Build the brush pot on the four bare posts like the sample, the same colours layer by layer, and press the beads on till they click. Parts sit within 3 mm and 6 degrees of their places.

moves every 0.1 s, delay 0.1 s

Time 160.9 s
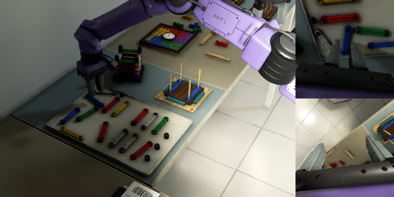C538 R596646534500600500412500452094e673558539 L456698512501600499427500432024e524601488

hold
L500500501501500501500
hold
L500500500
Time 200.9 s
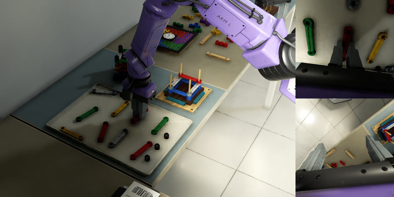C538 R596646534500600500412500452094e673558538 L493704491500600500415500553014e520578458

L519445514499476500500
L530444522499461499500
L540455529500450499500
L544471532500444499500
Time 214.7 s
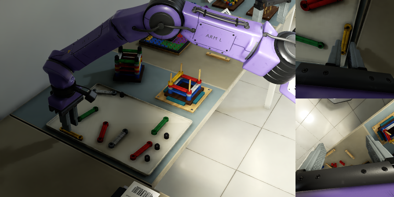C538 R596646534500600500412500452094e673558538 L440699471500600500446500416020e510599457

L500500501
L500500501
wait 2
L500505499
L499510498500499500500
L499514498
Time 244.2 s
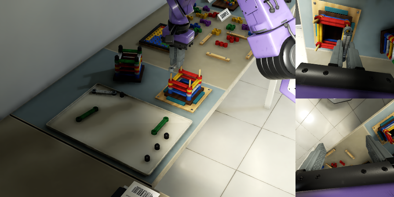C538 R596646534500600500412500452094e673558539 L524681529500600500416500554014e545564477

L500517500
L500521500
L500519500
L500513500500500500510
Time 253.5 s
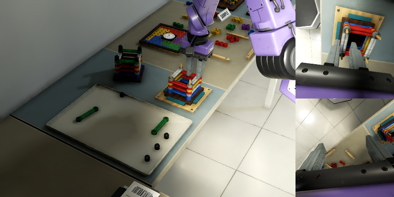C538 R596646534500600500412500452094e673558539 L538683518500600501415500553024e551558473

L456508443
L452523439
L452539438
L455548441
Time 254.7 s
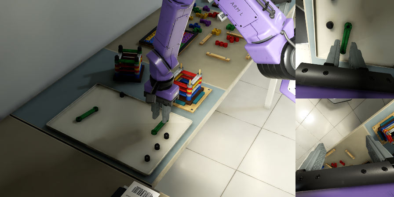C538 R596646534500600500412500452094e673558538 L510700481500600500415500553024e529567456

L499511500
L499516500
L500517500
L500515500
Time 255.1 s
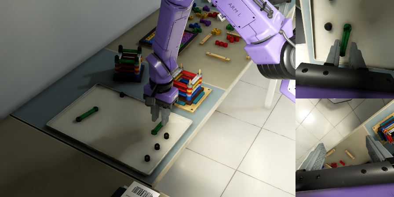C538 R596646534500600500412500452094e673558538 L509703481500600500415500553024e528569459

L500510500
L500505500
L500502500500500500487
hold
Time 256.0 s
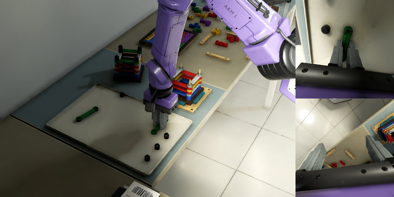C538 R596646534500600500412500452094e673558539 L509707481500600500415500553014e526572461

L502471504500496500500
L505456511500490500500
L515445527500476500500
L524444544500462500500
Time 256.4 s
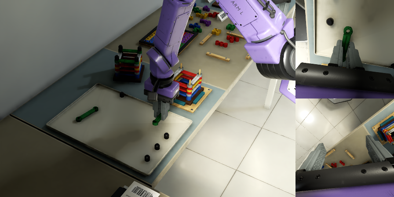C538 R596646534500600500412500452094e673558539 L510696483500600500411500546014e531566457

L532455558500450500500
L535470565500444499500
L537485568500441499500
L537495568501440499500
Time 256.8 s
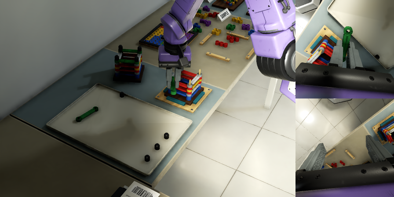C538 R596646534500600500412500452094e673558538 L521681503499600500401499488014e549556465

L537500567501442499500
L535501563501445499500
L528501549501458499500
L519501533501472499500
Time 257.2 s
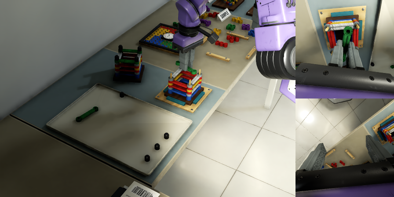C538 R596646534500600500412500452094e673558538 L533680526499600499432499427014e565560483

L510501516501485500500
hold
hold
hold
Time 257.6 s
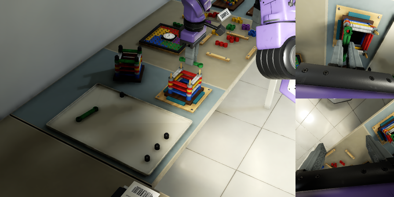C538 R596646534500600500412500452094e673558538 L536680532500600500447500415014e571563488

hold
L500503501
L500506501
L500510501
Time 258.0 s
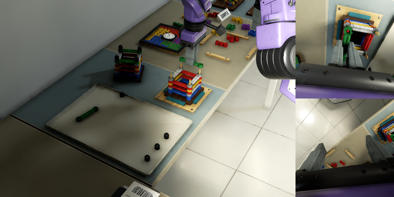C538 R596646534500600500412500452094e673558539 L536680532499600500447500415014e571563488

L500512500
L500513500
L500513500
L500511500
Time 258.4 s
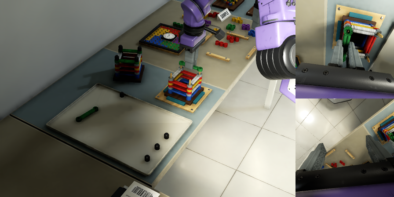C538 R596646534500600500412500452094e673558539 L536685532500600500446500416014e570565490

L500509500500500499510
hold
hold
L500500500
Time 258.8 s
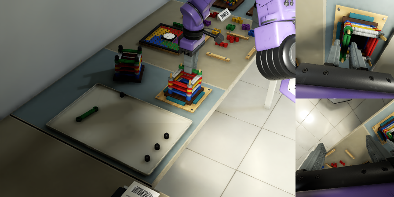C538 R596646534500600500412500452094e673558539 L536688532500600500447500416024e568567492

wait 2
L500494500
L500488500
L496481498500498500500
L490479495500495500500
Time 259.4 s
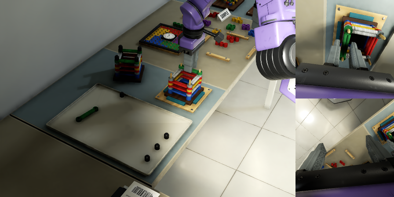C538 R596646534500600500412500452094e673558539 L536686532500600500446500416024e569566491

L473484488500487500500
L456492481500480500500
L442498476500474500500
L435500473500471500500
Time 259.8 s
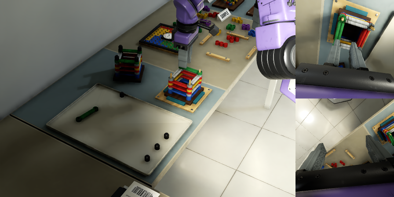C538 R596646534500600500412500452094e673558539 L531680530500600500455500411024e567563488

L433500472500469501500
L433500471500469501500
L433500471500469501500
L432500471500469500500
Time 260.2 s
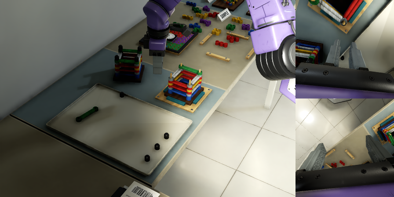C538 R596646534500600500412500452094e673558539 L505680519500600500494500400024e555566487

L432501471499469500500
L432504471499469501500
L433515471500469501500
L433528472500469501500
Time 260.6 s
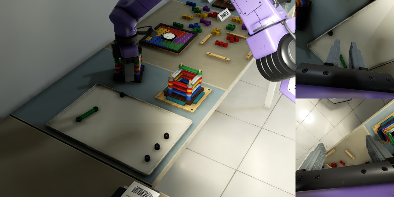C538 R596646534500600500412500452094e673558539 L481681508501600500532500405024e541573485

L435541473500470501500
L439546475500473501500
L453539480500479501500
L470525487500486501500
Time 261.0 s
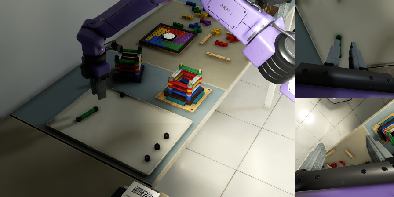C538 R596646534500600500412500452094e673558538 L458693498501600500564499423024e525591483

L486512495
hold
hold
hold
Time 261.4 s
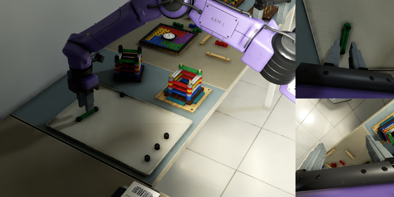C538 R596646534500600500412500452094e673558538 L450699495501600500573499432024e519600480

hold
L500506500
L500511499
L500516499
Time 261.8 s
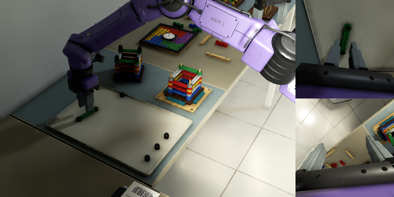C538 R596646534500600500412500452094e673558539 L450700495500600500573500432024e519600480

L499517500
L499515500
L500510500
L501505500
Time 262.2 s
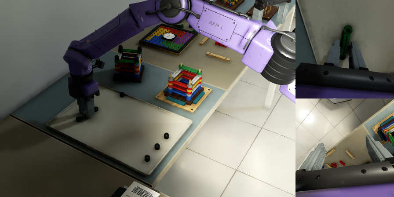C538 R596646534500600500412500452094e673558539 L449706495500600500573500432024e518605480

L501502501501500501487
hold
L500500500500500500500
hold
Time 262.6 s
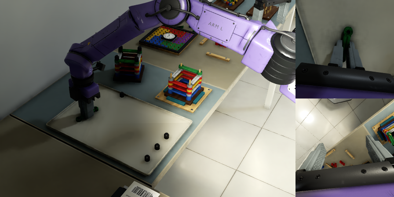C538 R596646534500600500412500452094e673558539 L450707495500600500573501432015e518605480

L500499500
L500495500500500500495
L501488500
L503473501500502500500
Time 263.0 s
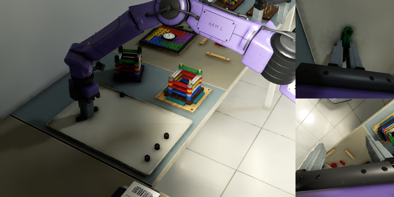C538 R596646534500600500412500452094e673558539 L449707495500600500573500432014e518605480

L509459502500505500500e514466504
L525448507500513500500
L543446511500521500500
L559453516499529500500
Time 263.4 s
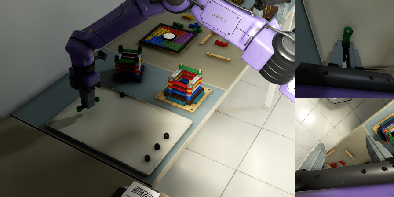C538 R596646534500600500412500452094e673558539 L453695496500600501569501427014e522594481

L568464518499534499500
L572479519499536499500
L572491519499537499500
L572498519499537499500
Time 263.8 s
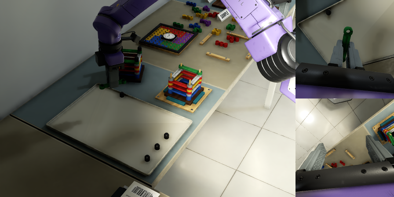C538 R596646534500600500412500452094e673558539 L475681502499600501536501407014e538574483

L572500519499538499500
L573500520500538499500
L573501520500537499500
L571501519500536499500
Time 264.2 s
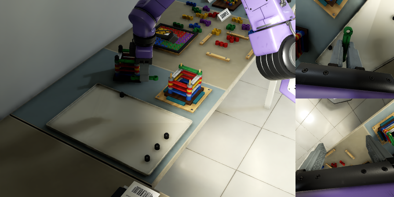C538 R596646534500600500412500452094e673558539 L500680509499600500491500400014e551564482

L565501517500534499500
L549500513500526499500
L532500509500517499500
L517501505
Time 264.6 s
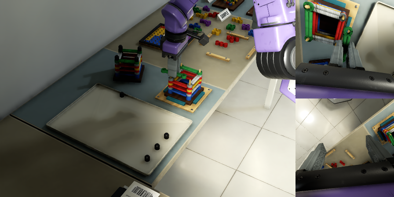C538 R596646534500600500412500452094e673558539 L522680515499600500453500412014e562559481

hold
L502500501500501500500
hold
hold
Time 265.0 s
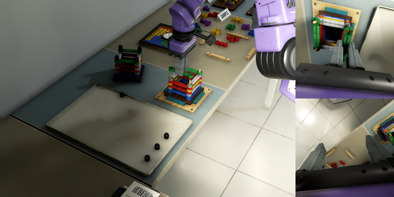C538 R596646534500600500412500452094e673558538 L527680516500600500447500415014e563559480

L500503500
L500506500
L500510501
L500511501
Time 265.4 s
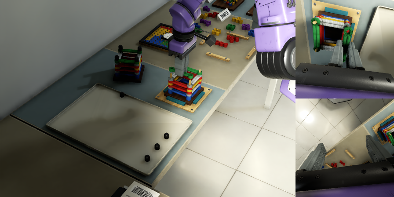C538 R596646534500600500412500452094e673558539 L527681516500600500446500416014e563559481

L500513500
L500513500
L500511500
L500509500500500500511
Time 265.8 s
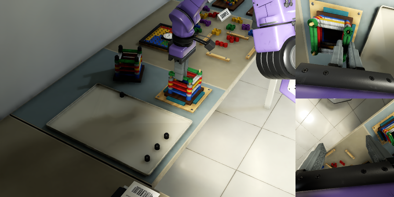C538 R596646534500600500412500452094e673558539 L527686517500600500446500416014e561561483

hold
hold
hold
hold
hold
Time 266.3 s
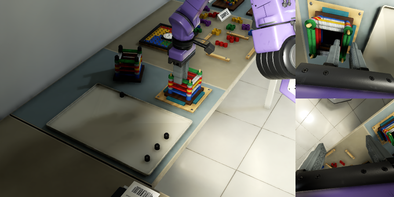C538 R596646534500600500412500452094e673558539 L527688517500600500446500416025e560563485

L500493500e506497498
L500486499e509493494
L498480493e510488487
L496479482e506486481
L490485462e498484474
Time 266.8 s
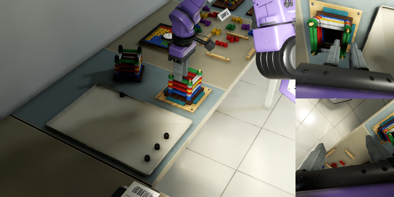C538 R596646534500600500412500452094e673558539 L526684516500600500446500416025e562560483

L484495443e488485469
L480510429e475491469
L479523424
L480538424
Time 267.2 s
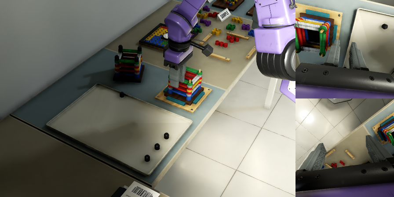C538 R596646534500600500412500452094e673558539 L522681499500600500446500416025e558555472

L481548428
L486543443
L490531461
L495515479
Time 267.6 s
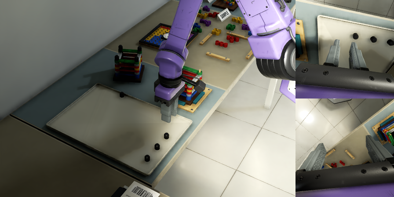C538 R596646534500600500412500452094e673558539 L515696474501600501446501416025e539561463

hold
L500501498
hold
hold
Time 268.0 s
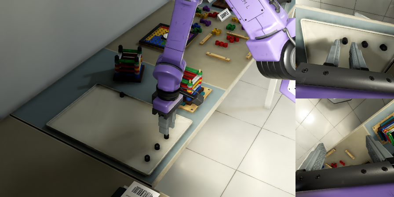C538 R596646534500600500412500452094e673558539 L514699469500600500446500416025e535563461

hold
hold
L500505501
L499510501
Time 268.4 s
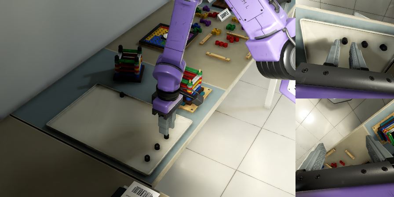C538 R596646534500600500412500452094e673558539 L514700469500600500446500416025e535564462

L499515500
L499517500
L500514500
L500509500
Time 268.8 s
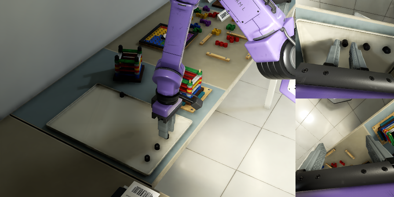C538 R596646534500600500412500452094e673558539 L514704469500600500446500416025e531567463

L500504500
L500502500500500500475
hold
hold
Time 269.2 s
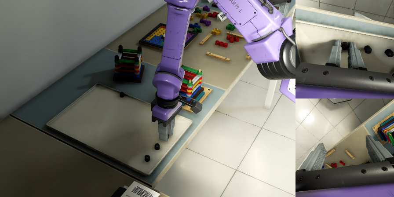C538 R596646534500600500412500452094e673558539 L514707469500600500446500416015e529569463

hold
L500499500
L500496500
L501489500
L502474503
L505460508
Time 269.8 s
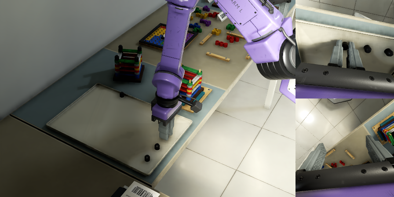C538 R596646534500600500412500452094e673558539 L514706469500600500446500416015e530568463

L512450523
L521446538500500500500
L528448552
L532455560
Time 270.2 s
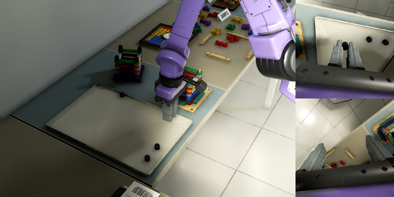C538 R596646534500600500412500452094e673558539 L516692474500600500446500416015e547557463

L534470563
L534484564
L534494565
L534498565
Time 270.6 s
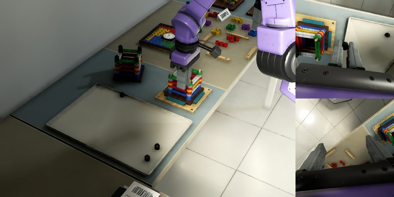C538 R596646534500600500412500452094e673558538 L528677497499600499446499416015e566552469

L534500564
L533501559
L526501545e508510517
L517501530e500506509
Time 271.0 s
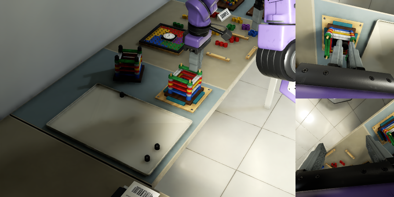C538 R596646534500600500412500452094e673558538 L539676519499600499446499416015e574556479

L508500515
hold
hold
hold
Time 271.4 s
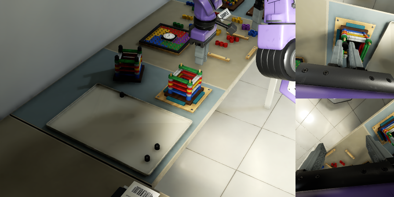C538 R596646534500600500412500452094e673558538 L544676527500600500446500416015e575558482

hold
L499506501
L499512501
L499516501
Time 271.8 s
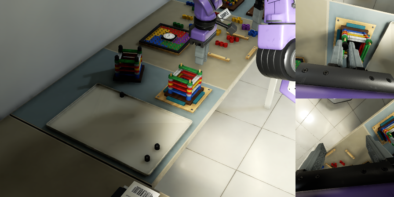C538 R596646534500600500412500452094e673558538 L544677527500600500446500416015e574558482

L500515500
L500512500
L500510499
L500508500
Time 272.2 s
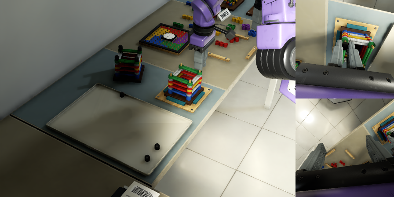C538 R596646534500600500412500452094e673558538 L543682528500600500446500416015e572560485

L500507500500500500510
L500505500
hold
hold
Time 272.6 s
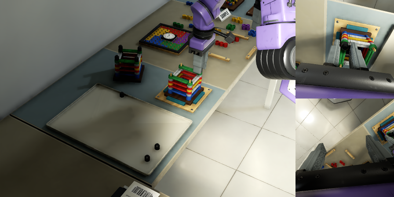C538 R596646534500600500412500452094e673558538 L543685527500600500446500416025e571562487

hold
hold
L500494500
L500488499
L498483496
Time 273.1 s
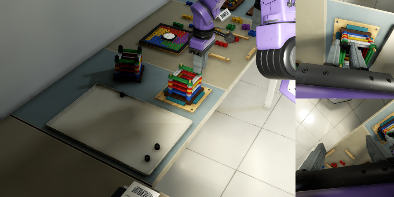C538 R596646534500600500412500452094e673558538 L543684527500600500446500416025e571562487

L495482490
L487487475
L478493459
L471498446
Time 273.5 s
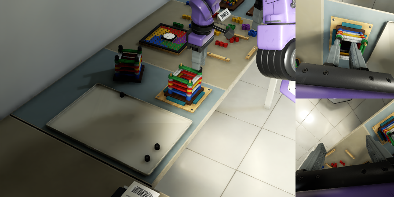C538 R596646534500600500412500452094e673558538 L541679522500600500446500416025e572558481

L468500439
L467501437
L467501436
L467503436
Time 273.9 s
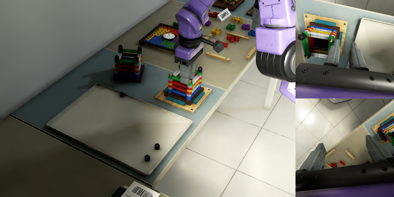C538 R596646534500600500412500452094e673558539 L531678504500600501446501416025e564553471

L466508436
L466521436
L466534436
L467545438
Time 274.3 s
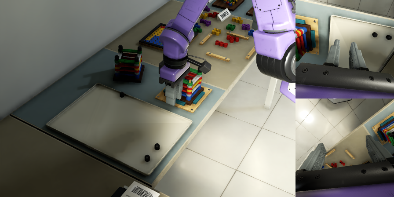C538 R596646534500600500412500452094e673558539 L518683478501600501446501416025e553553460

L469547442
L476538455
L485525470
L492512485
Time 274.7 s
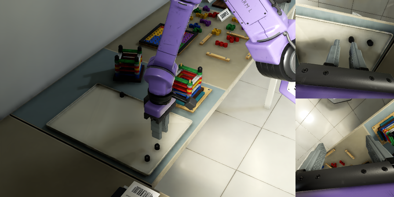C538 R596646534500600500412500452094e673558539 L508698460501600501446501416025e534562452

hold
hold
hold
hold
